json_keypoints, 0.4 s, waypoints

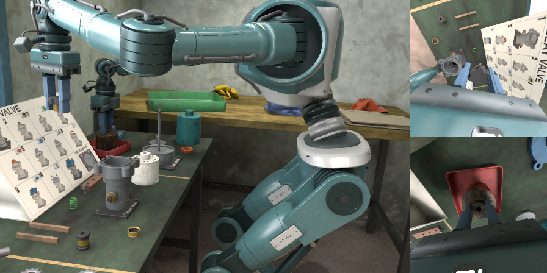R 604 -152 716, 0 0 -100, -13 -99 0, 29. L 527 287 882, 0 0 -100, 90 -44 0, 37. Base. Camera 77 1071 1057, 14 -95 -26, -99 -16 5
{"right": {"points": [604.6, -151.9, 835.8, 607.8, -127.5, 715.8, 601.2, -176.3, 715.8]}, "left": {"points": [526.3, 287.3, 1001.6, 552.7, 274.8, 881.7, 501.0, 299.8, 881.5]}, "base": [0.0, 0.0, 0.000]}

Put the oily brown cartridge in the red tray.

{"right": {"points": [603.7, -152.3, 827.8, 608.2, -118.6, 707.8, 599.0, -186.1, 707.8]}, "left": {"points": [526.7, 286.8, 1001.8, 550.8, 275.4, 881.9, 503.6, 298.3, 881.7]}, "base": [-0.2, 0.0, 0.000]}
